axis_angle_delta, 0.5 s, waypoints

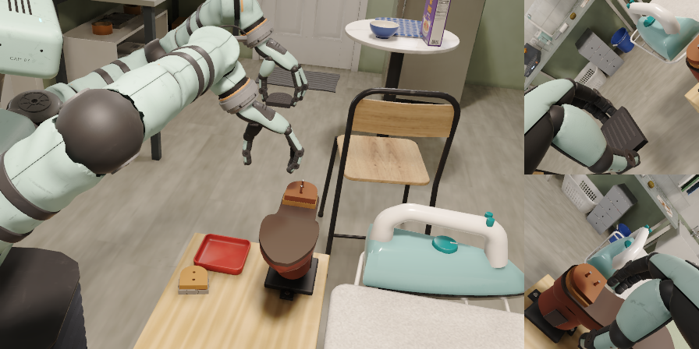R 576 55 237, 0 0 -100, 98 -20 0, 60, tips 13 3 104, 18 76 105, 3 76 105. L 604 239 277, 0 0 -100, -97 24 0, 43, tips 12 -11 104, 17 -66 106, 3 -66 105. Base. Camera 510 -736 673, 6 86 -50, 100 -4 5

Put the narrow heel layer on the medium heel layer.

right position: -9.5 -1.2 -3.9; rotation: 0.03 -0.01 1.00 6.0; gripper: 6.1; thumb: 0.0 0.0 0.0; index: 0.0 0.0 0.0; middle: 0.0 0.0 0.0
left position: 0.0 0.0 0.0; gripper: 2.8; thumb: 0.1 -1.9 -0.3; index: 0.0 1.0 -0.1; middle: 0.0 0.7 -0.2
base: 0.0 0.0 0.0
